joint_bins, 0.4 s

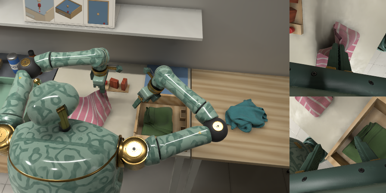R joints 117 72 -85 124 145 -95 34, 427 -231 184, 3 44 -90, 75 -60 -27, 72. L joints 119 5 -89 85 142 -116 29, 488 -38 174, 0 1 -100, -100 1 1, 2. Torso joints 203. Base. Camera -398 -320 1213, 64 6 -77, 11 -99 2

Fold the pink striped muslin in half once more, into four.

103 124 139 130 118 165 68 176 137 144 129 145 138 126 133 1 128 128 128 128
